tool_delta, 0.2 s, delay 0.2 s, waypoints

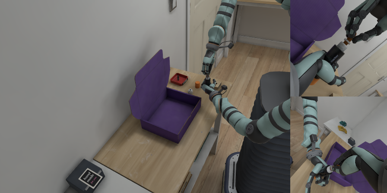R 241 739 945, 3 100 -6, -68 -3 -73, 1, tips 12 33 104, 17 46 105, 3 47 105. L 263 823 993, 38 -4 92, 92 -6 -39, 1, tips 5 -16 104, 16 -30 61, 5 -29 60. Base. Camera 1723, -8 67 73, 99 12 0

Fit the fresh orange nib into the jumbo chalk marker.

R499499506500500500499t500509497i499494498m500495498 L500500500500499500502t500500500i500498495m500497493 B500500500
